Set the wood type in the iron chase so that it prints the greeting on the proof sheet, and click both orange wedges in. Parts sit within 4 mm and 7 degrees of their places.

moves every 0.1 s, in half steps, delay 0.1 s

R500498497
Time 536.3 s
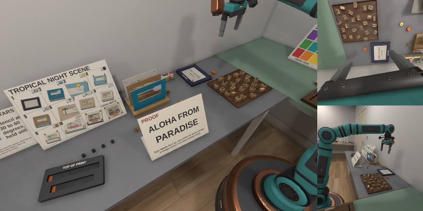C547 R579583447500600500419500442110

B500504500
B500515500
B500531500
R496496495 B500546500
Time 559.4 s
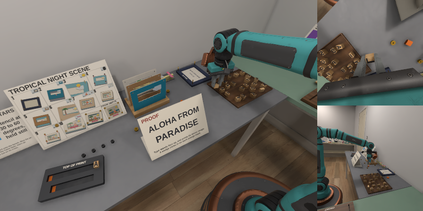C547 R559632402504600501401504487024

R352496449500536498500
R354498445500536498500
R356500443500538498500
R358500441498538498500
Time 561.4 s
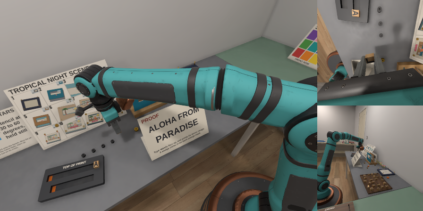C547 R441631337508599489448514584024

R386548398496536500500
R391566401496536500500
R407578415496530500500
R429578434497524501500
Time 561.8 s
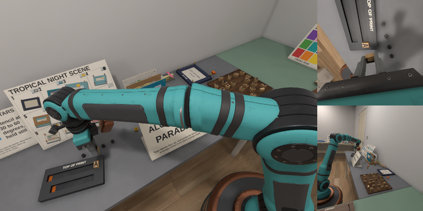C547 R421640319507599485468516593024

R460564462497514501500
R482548482
R497522495
R501508498
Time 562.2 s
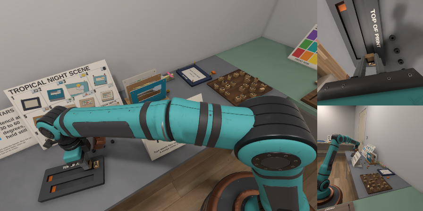C547 R413651312505598483476517595024

hold
hold
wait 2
R506496502
hold
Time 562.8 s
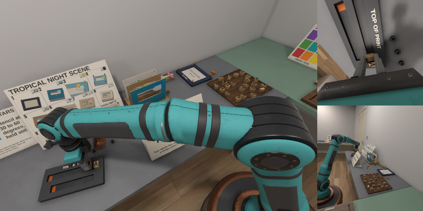C547 R413652312505598483476517595024

hold
hold
R502498501
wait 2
R504502501
R506506502
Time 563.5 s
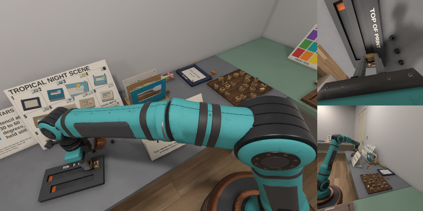C547 R413652312505598483476517595024

R505506503
R503504505501500502500
R503502505507500504500
R505506503517500505500
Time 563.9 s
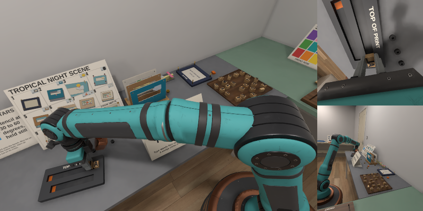C547 R414653312505598483476517595024

R508510500525500506500
R511512499527500507500
R509506498519500507500
R506500500
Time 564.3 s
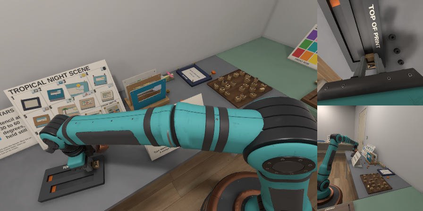C547 R415655312502600496475505597024

hold
hold
R502496500502500500510
R502496500502500500509
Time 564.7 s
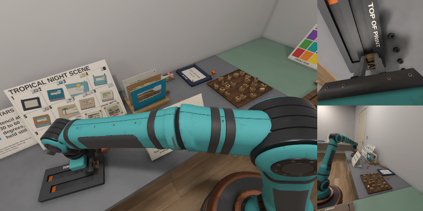C547 R415655312500600499475501597024

hold
R502496499
R504494499
R516482500499496498500
R530466503499492498500
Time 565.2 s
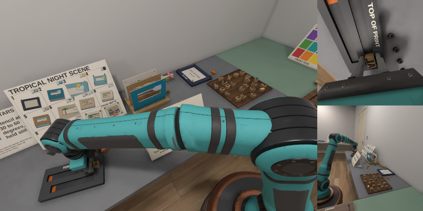C547 R415655313500600500475500597033

R544452515499486496500
R550446530499484496500
R556444550499480496500
R560444565499478496500
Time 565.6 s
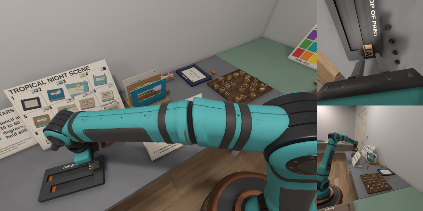C547 R422648316502600499467501595033

R569444577500476496500
R576448584500476494500
R584450590501478494500
R592454592501480494500
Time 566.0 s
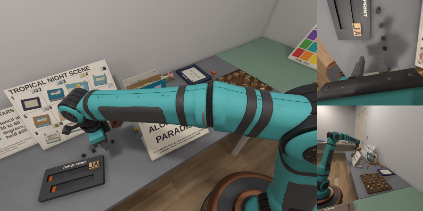C547 R434638329505600499454503589033

R599458593501484494500
R607462590502486497500
R614466588502488497500
R620472586504490498500
